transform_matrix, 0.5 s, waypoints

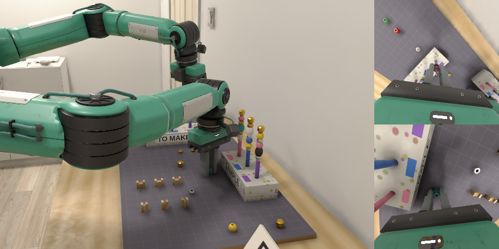R 712 -106 26, 0 0 -100, -86 -51 0, 18. L 716 145 146, 12 8 -99, 56 -83 0, 15. Base. Camera 497 -869 450, 19 92 -35, 98 -20 0
right matrix: 0.506 -0.862 0.002 0.712 -0.862 -0.506 0.003 -0.106 -0.001 -0.003 -1.000 0.026; gripper: 0.018
left matrix: 0.816 0.565 0.123 0.716 0.559 -0.825 0.083 0.145 0.148 0.000 -0.989 0.146; gripper: 0.015
base: 0.000 0.000 0.000

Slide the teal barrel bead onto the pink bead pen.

right matrix: 0.506 -0.862 -0.004 0.712 -0.862 -0.506 0.005 -0.105 -0.006 0.001 -1.000 0.027; gripper: 0.013
left matrix: 0.814 0.565 0.131 0.716 0.558 -0.825 0.089 0.145 0.159 0.001 -0.987 0.146; gripper: 0.032
base: 0.001 -0.001 0.000
